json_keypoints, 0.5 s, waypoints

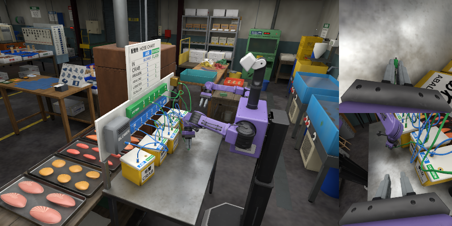R 427 -387 228, 7 76 -64, 100 -9 1, 28. L 431 -26 24, -21 46 -87, 65 73 23, 12. Base. Camera 104 1255 929, 32 -84 -43, -93 -37 3
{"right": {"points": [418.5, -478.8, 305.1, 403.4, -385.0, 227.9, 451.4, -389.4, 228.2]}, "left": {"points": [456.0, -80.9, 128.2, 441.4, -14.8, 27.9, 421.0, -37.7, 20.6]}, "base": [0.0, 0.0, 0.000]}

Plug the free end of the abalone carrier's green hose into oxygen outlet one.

{"right": {"points": [418.4, -478.9, 305.2, 403.3, -385.1, 228.0, 451.3, -389.5, 228.3]}, "left": {"points": [393.5, -67.6, 218.1, 406.3, 7.0, 124.4, 388.3, 0.4, 118.9]}}
